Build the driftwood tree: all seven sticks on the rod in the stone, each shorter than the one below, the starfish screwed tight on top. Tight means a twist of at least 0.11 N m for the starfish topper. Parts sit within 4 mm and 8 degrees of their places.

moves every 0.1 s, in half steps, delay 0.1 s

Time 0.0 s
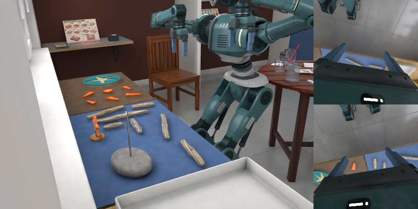C521 R525574612500600500539500408110e498535680 L585556542500600500539500408110e654524525

hold
L499502498
L498510495500498500500
L493522488503496501500
L487538481505492502500
L483552477505490502500e486556473
L478566479504490500500e477570467
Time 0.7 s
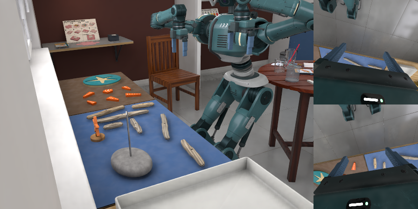C521 R525574612500600500539500408110e498535680 L583562539499600503543503410110e653531521

L469580483506492499500e465580465
L462588493505494498500e459582466
L455592502
L450592515e440580474
L447586528497502499500e434578479
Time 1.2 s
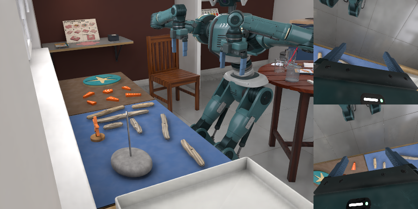C521 R525574612500600500539500408110e498535680 L573585537500600507548506412110e641553513

L445576535496506500500e430566485
L450566540496508500500e432556490
L456556539495510502500e437546497
L465544535495510502500e447532499
L473530529495508502500e461522500
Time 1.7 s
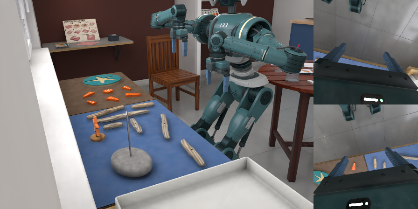C521 R525574612500600500539500408110e498535680 L560603547501600502542501409110e623567511

L483518521
L493508510
hold
hold
L500500500
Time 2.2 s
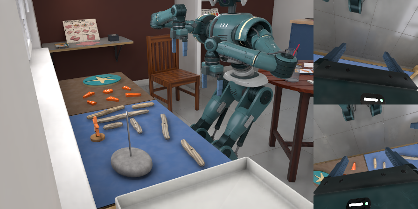C521 R525574612500600500539500408110e498535680 L557607551500600500539500408110e619569512

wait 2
B501503500
B503506500
B504508500
B505510500
B506513500
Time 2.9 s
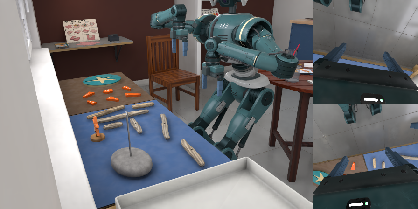C521 R525574609500600500539500408110e498535676 L557607548500600500539500408110e619569508

B508516500
B509519500
B510521499
B511523499
B512525500
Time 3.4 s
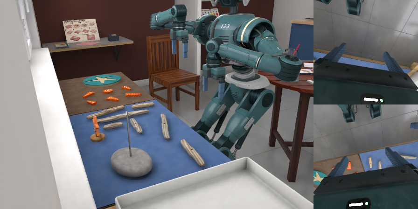C521 R524574599500600500539500408110e497535665 L556607537500600500539500408110e618569497

B513527500
B514529500
B515531499
B516533499
B517534499
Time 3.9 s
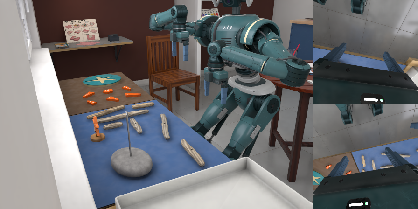C521 R523574582500600500538500408110e497535648 L555607521500600500539500408110e617569479

B517535500
B518537500
B518538500
B519539499
B519540499
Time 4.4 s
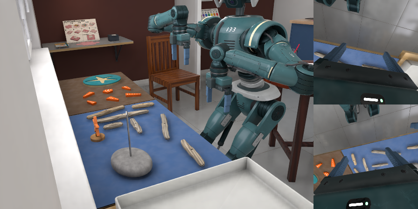C521 R522574560500600500538500408110e495535626 L554607499500600500539500408110e616569457

B520540499
B520540500
B520541500
B519541500
B519541499
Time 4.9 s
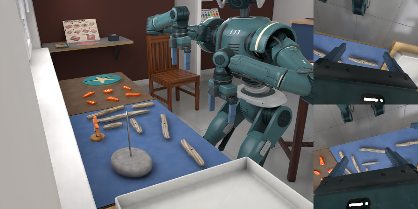C521 R520574536500600500538500408110e494535602 L552607475500600500539500408110e614569433

B520540499
B520540499
B519539500
B518539500
B518537500
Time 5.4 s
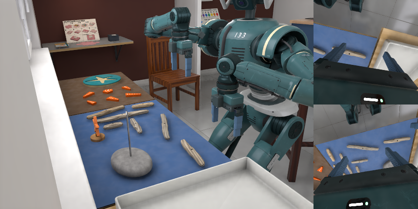C521 R519574513500600500538500408110e493535578 L550607451500600500539500408110e612569410

B518536499
B517535499
B516534499
B515532500
B515530500
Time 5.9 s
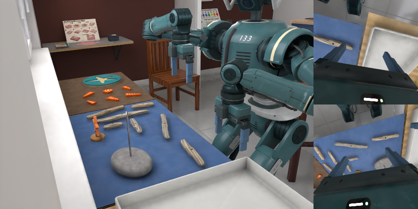C521 R518574492500600500538500407110e491535558 L549607431500600500538500408110e611569389

B514528500
B513526499
B511524499
B510521500
B509519500
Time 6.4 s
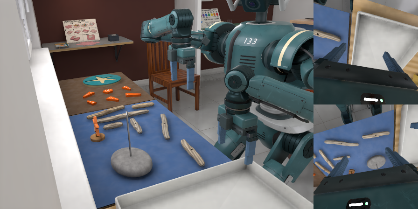C521 R517574476500600500538500407110e491535543 L548607415500600500538500408110e610569374

B508517500
B507515500
B506512500
B505509500
B503506500
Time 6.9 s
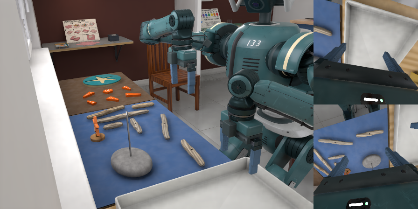C521 R516574468500600500538500407110e490535535 L547607406500600500538500408110e609569366

B502504500
hold
hold
hold
hold
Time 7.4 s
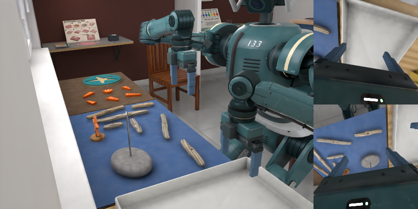C521 R516574466500600500538500407110e490535534 L547607405500600500538500408110e609569365

hold
R500500500500520500460e505476507
R500500500500544500460e507466510
R500500500500566500460
R500500500500582500460
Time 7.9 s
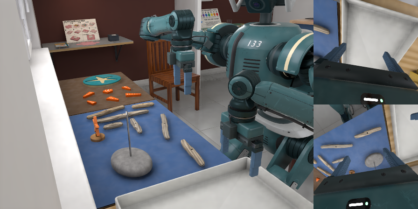C521 R516574466500600500510500400089e491530535 L547607405500600500538500408110e609569365

R500500500500590500467
R500500500500590500500e507476506
R500500500500590500500
R500498500500592500500
R500500500500592500500
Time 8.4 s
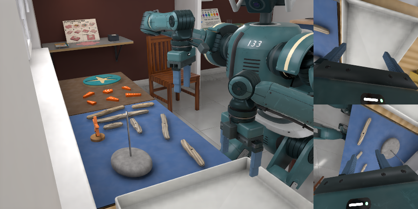C521 R516574466500600501433501426056e492525537 L547607405500600500538500408110e609569365

R500500500500588500500
R500500500500574500500
R498500501498556501500
R492504506497534499500
R483508512496518500500e498498525
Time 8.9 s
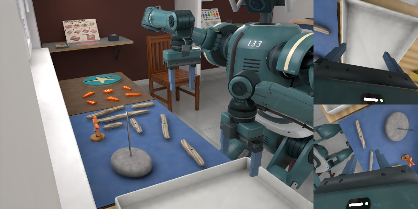C521 R515574467500600500403500476056e493522538 L547607405500600500538500408110e609569365

R469518524493516499500e490516546
R453524538488522499500e483536566
R440532548486528497500e486540587
R435538557484532498500
R436540563483534501500
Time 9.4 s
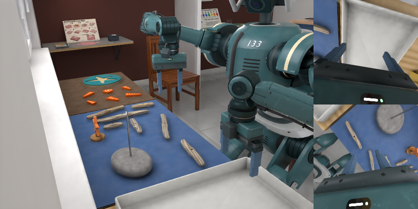C521 R503581477501599489400500498056e491529557 L547607405500600500538500408110e609569365

R437540565483534501500
R438540569483532501500
R441538570484534503500
R444540572483534505500
R444540572484534507500
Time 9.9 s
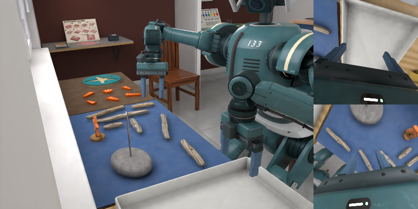C521 R487592496492596474404500529056e498541585 L547607405500600500538500408110e609569365

R446540576485534506500
R449540577485534506500
R452540580484534509500
R455540581485534511500
R456540583487534510500
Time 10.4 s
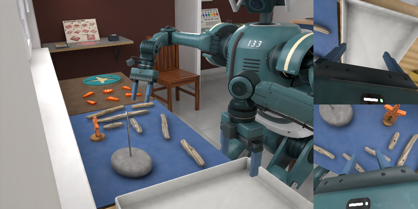C521 R474603517475591465418500558056e514550606 L547607405500600500538500408110e609569365

R458540584487534510500
R462540587488534512500
R464540588489534514500
R466542587489534514500
R468542586490534513500
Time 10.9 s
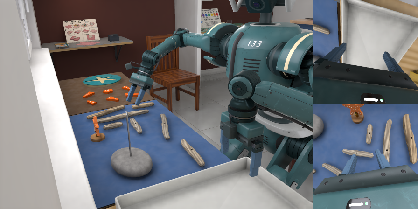C521 R465614540455583466440500580056e532553617 L547607405500600500538500408110e609569365

R471540578492530512500
R476536565494526511500
R482528543495518509500e518506505
R486520523498512505500
R493510510499506503500
